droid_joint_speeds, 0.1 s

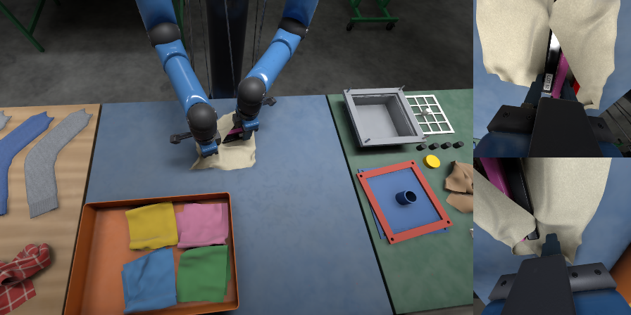R joints -25 5 92 0 -97 -87, 433 -54 13, 0 0 -100, 93 37 0, 0. L joints -28 -9 108 0 -99 -44, 348 76 20, 0 0 -100, -95 -31 0, 37. Torso joints 730. Base. Camera 738 10 704, -39 5 -92, 0 100 6

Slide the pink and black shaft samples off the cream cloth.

[0.00, 0.00, 0.00, 0.00, 0.00, 0.00, 1.00, 0.14, -0.13, 0.11, 0.00, 0.01, -0.14, 0.65, 0.000, 0.000, 0.000, 0.00]
